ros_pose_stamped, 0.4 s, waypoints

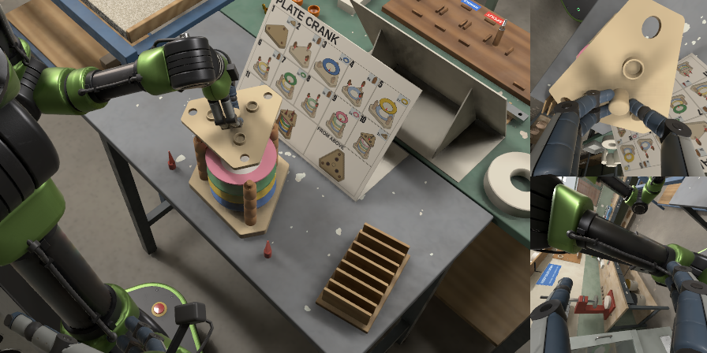R 122 -346 1420, -52 79 -32, 55 2 -84, 126, tips 0 -75 146, 12 74 147, -12 74 147. L 430 125 1095, 23 -9 -97, 38 92 0, 16, tips 0 20 144, 12 -14 146, -12 -14 146. Base. Camera 228 -602 2019, 19 51 -84, 94 -35 0
right_pose: {position: {x: 0.1217, y: -0.3464, z: 1.4196}, orientation: {x: -0.700, y: -0.414, z: 0.025, w: 0.581}}
right_gripper: {position: 0.1261}
right_thumb: {thumb_x: 0.0000, thumb_y: -0.0748, thumb_z: 0.1456}
right_index: {index_x: 0.0115, index_y: 0.0736, index_z: 0.1467}
right_middle: {middle_x: -0.0115, middle_y: 0.0736, middle_z: 0.1467}
left_pose: {position: {x: 0.4297, y: 0.1254, z: 1.0952}, orientation: {x: 0.195, y: 0.973, z: -0.022, w: 0.124}}
left_gripper: {position: 0.0165}
left_thumb: {thumb_x: 0.0000, thumb_y: 0.0197, thumb_z: 0.1436}
left_index: {index_x: 0.0115, index_y: -0.0142, index_z: 0.1457}
left_middle: {middle_x: -0.0115, middle_y: -0.0136, middle_z: 0.1458}
base: {forward: 0.0000, left: 0.0000, turn_left: 0.000}

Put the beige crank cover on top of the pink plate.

right_pose: {position: {x: 0.1215, y: -0.3461, z: 1.4197}, orientation: {x: -0.702, y: -0.416, z: 0.026, w: 0.577}}
left_pose: {position: {x: 0.4268, y: 0.0975, z: 1.0712}, orientation: {x: 0.199, y: 0.971, z: -0.023, w: 0.128}}
left_gripper: {position: 0.0022}
left_thumb: {thumb_x: 0.0000, thumb_y: -0.0083, thumb_z: 0.1298}
left_index: {index_x: 0.0115, index_y: 0.0080, index_z: 0.1355}
left_middle: {middle_x: -0.0115, middle_y: 0.0088, middle_z: 0.1354}
base: {forward: 0.0000, left: -0.0002, turn_left: -0.001}
